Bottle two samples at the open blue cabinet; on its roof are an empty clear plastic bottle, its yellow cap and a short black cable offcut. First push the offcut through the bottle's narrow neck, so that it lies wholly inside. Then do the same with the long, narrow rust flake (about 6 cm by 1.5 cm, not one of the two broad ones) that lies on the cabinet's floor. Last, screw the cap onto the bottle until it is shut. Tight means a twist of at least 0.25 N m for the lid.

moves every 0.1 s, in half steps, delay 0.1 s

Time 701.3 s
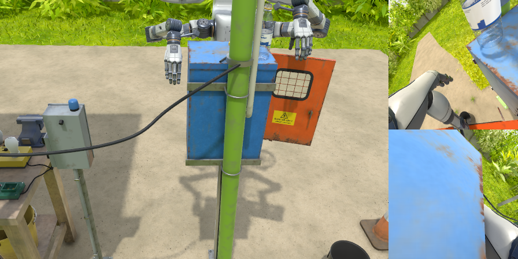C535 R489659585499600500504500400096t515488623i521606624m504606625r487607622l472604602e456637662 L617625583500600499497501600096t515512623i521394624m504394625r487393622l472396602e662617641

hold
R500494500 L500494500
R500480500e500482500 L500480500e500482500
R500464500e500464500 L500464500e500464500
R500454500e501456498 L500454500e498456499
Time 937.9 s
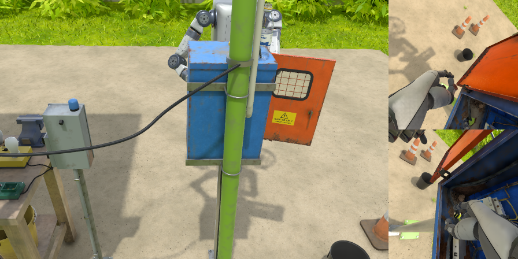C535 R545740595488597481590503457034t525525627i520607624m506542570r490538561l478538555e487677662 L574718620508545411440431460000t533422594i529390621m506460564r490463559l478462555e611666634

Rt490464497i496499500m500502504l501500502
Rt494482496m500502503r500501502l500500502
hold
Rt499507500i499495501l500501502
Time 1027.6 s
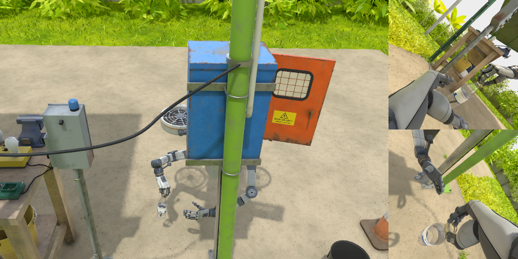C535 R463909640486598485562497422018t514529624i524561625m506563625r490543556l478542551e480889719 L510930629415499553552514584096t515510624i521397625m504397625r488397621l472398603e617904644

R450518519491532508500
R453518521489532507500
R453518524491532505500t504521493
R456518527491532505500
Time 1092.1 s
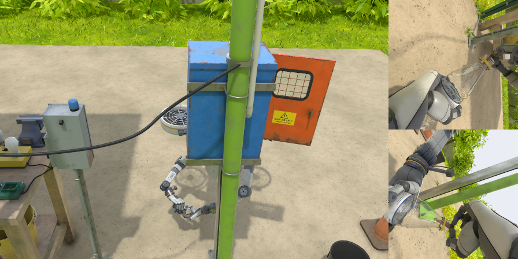C535 R495934616510578438585461464002t518533607i519556609m507545562r490543556l478542551e493902714 L500954643415500552538432562022t515477623i520434624m504447624r487444620l472412609e605900640

hold
Rt500502499i501496498
Rt501500500i500499500
Rt500498500i500502500
Rt500495500i499505500
Rt499492498i499513499m500499503r500499502l500499501
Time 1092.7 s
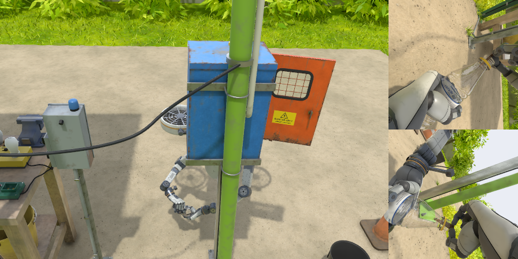C535 R495933616510578438585461464005t518531607i519557609m507545562r490543556l478542551e493902714 L500954643415500552538432562022t515477623i520434624m504447624r487444620l472412609e605900640

Rt499495499i498510499m500499506r500498506l501498505
Ri499506499m500500507r500499504l501499504
Rt500501501m500500506r500497504l501498504
Rm500500506r500498504l500499504
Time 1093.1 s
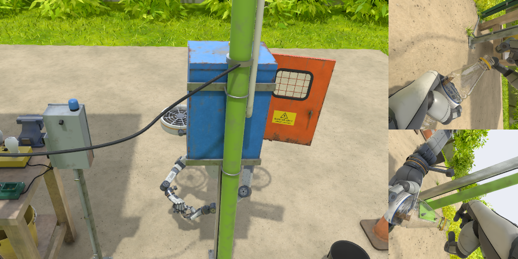C535 R495933616510578438585461465015t517526606i517567608m507544569r490542561l478540555e493902714 L500954643415500552538432562022t515477623i520434624m504447624r487444620l472412609e605900640

Rt500501500r500499504l500499504
Rr500501503l500501503
Rm500500501r500500502l501500502
hold
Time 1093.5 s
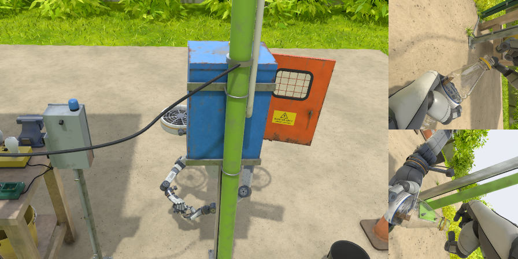C535 R495933616510578438585461465013t517527606i517567608m507544574r490541565l478539559e493902714 L500954643415500552538432562022t515477623i520434624m504447624r487444620l472412609e605900640

R494494495t499488502i499512501
R484484485t497486508i498515507 Lt501493499r500499501
R473470476504498501500t497486508
R461456472509498502500t498491506i499508506
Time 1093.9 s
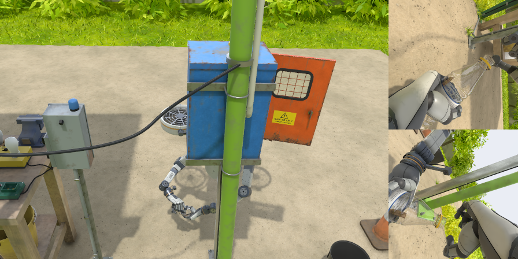C535 R492930614510579439585462464033t515514613i515581613m507544574r490540566l479539560e489901711 L500954643415500552538432562022t515477623i520434624m504447624r487443620l472412609e605900640

R455438473516498502500 L502494497495500503500r500501500e511508506
R454424481525496504500e412446459 L507484491485500509500e525516514
R456416488533494506500 L512474484476500514500e532518517
R464420497536496506500t501500500 L514470483472500516500e529516518
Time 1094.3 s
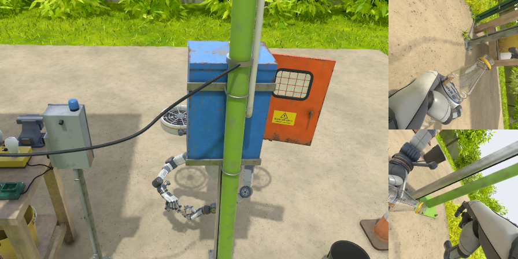C535 R482915610508589455588472461040t514510615i515584616m507544574r490540566l479539560e471890701 L501950641415500552542441569022t515477623i520434624m504447624r487444620l472412609e609903642

R471420505535496507500 L514470483471500518500e526514518
R479420514536494506500 L515470481471500518500e522514517
R487420523536494506500 L514470483472500519500
R495420529533496506500 L514468483471500521500
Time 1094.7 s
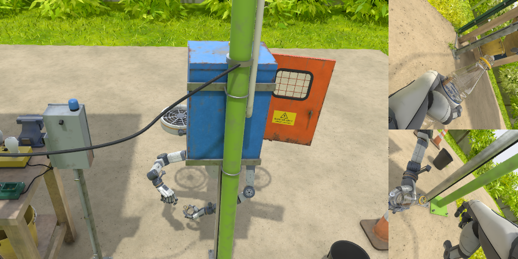C535 R476898614504598481590488458039t515510615i515584616m507544574r490540566l479539560e459874692 L504943637415500552549464579022t515477623i520434624m504447624r487444620l472412609e614905646

R499430530529496505500 L512468481471500518500
R503440528525496504500 L512468481471500518500
R502460520518498504500 L514470483472500519500
R501482508 L514470483472500519500
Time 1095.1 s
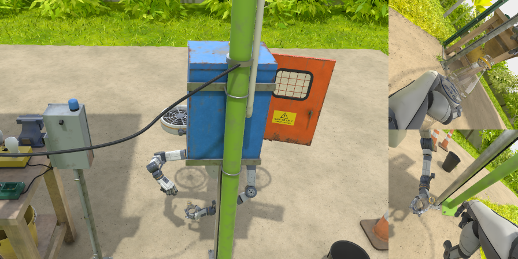C535 R476885621500600499591500459039t515510615i515584616m507544574r490540566l479539560e456866687 L507936633415500553552490585022t515477623i520434624m504447624r487444620l472412609e617907648

R502496501503500500500 L512468481472500519500
L512468481472500519500
L510476487478500516500
L505488494489500507500
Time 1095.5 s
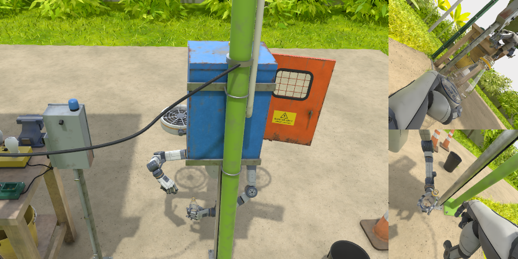C535 R476884621500600501591500459039t515510615i515584616m507544574r490540566l479539560e456866686 L510930629415499553552514584022t515477623i520434624m504447624r487444620l472412609e617907648

hold
L500500500
hold
hold
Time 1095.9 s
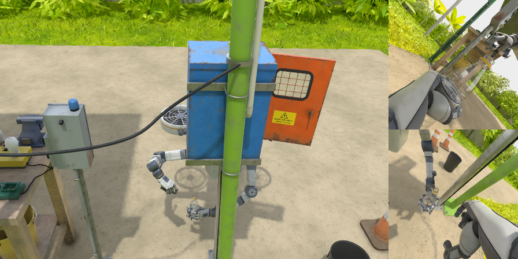C535 R476884621500600500591500459039t515510615i515584616m507544574r490540566l479539560e456866686 L510930629415499553552515584022t515477623i520434624m504447624r487444620l472412609e617907648

hold
hold
L499500502
hold
hold
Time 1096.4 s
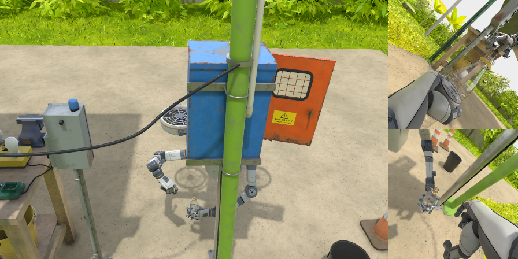C535 R476884621500600500591500459039t515510615i515584616m507544574r490540566l479539560e456866686 L510930629415499553552515584022t515477623i520434624m504447624r487444620l472412609e617907648

hold
L500498500
R500494500 L500494500
R500488500e499486502 L501488498e500488500
R500480500e500476503 L501480498e497478500
R500474500e500472503 L500476500e497472500
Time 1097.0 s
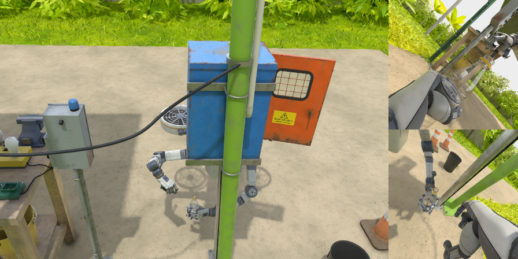C535 R476882621500600500591500459039t515510615i515584616m507544574r490540566l479539560e456863686 L510927629415499553552515584022t515477623i520434624m504447624r487444620l472412609e617904648

R500470500e500470500 L499470502e498468499
R500464500e500464500 L500462500e500462500
R500458500e500458500 L500456500e501458498
R500452500e498456499 L500452500e504456498
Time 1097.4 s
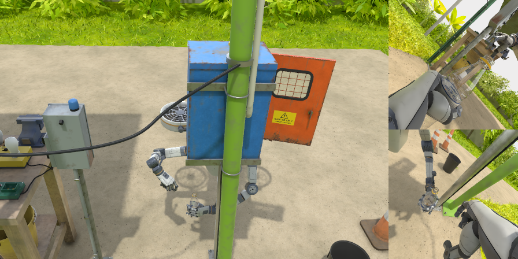C535 R476875621500600500591500459039t515510615i515584616m507544574r490540566l479539560e456855686 L510920629415499553552515584022t515477623i520434624m504447624r487444620l472412609e617896648

R500450500e500456497 L500450500e506458499
R500454500e498458499 L500454500e503458500
R500456500e500458500 L500458500e501458498
R500458500e500458500 L500460500e500458500
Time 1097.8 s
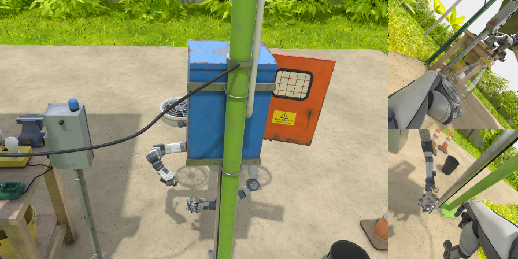C535 R476863621500600500591500459039t515510615i515584616m507544574r490540566l479539560e455845686 L510908629415499553552515584022t515477623i520434624m504447624r487444620l472412609e618887648

R500460500e500460500 L502460501e500460500
R500460500e500460500 L500460500e500460500
R500462500e500460500 L500460500e499460502
R500462500e500460500 L500460500e499460502
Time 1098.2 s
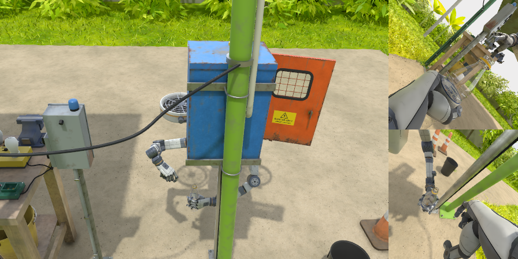C535 R476855621500600500591500459039t515510615i515584616m507544574r490540566l479539560e455836686 L510900629415499553552515584022t515477623i520434624m504447624r487444620l472412609e618878648

R500458500e500458500 L500458500e500458500
R500458500e500458500 L500458500e498458499
R500458500e500458500 L500458500e500458500
R500460500e500460500 L500460500e500460500
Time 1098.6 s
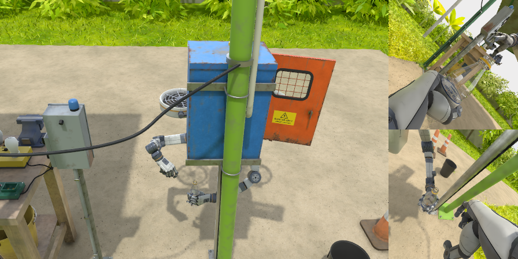C535 R476844621500600501591500459039t515510615i515584616m507544574r490540566l479539560e455827686 L510890629415499553552515584022t515477623i520434624m504447624r487444620l472412609e618869648

R500460500e500460500 L500460500e500460500
R500458500e500458500 L500458500i501503500m501501500r500502499e501460498
R500458500e500458500 L500458500e501460498
R500464500e500462500 L500464500e497460500
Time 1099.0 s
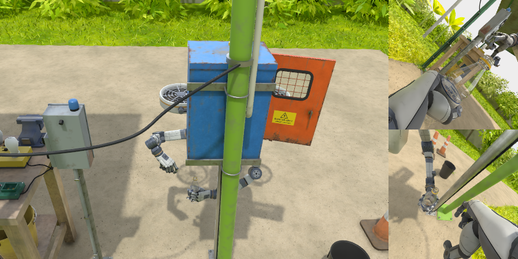C535 R476835621500600500591500459039t515510615i515584616m507544574r490540566l479539560e455818686 L510881629415499553552515584022t515477623i521433624m504447625r487444620l472412609e618860648

R500462500e500460500 L500462500e499460502
R500460500e500460500 L500460500e500460500
R500460500e500460500 L500460500e500460500
R500462500e500460500 L500462500e500460500
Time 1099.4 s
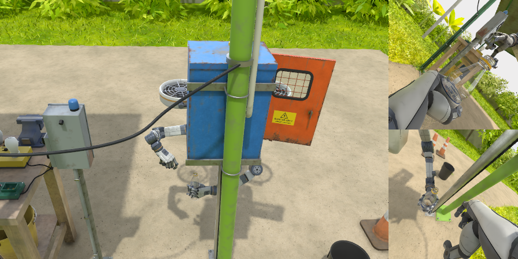C535 R476827621500600500591500459039t515510615i515584616m507544574r490540566l479539560e455809686 L510872629415499553552515584022t515477623i521433624m505447625r487444620l472412609e618851648

R500458500e500460500 L500458500e500460500
R500460500e500460500 L500458500e500460500
R500458500e500460500 L500458500e500458500
R500460500e500460500 L500460500e500458500
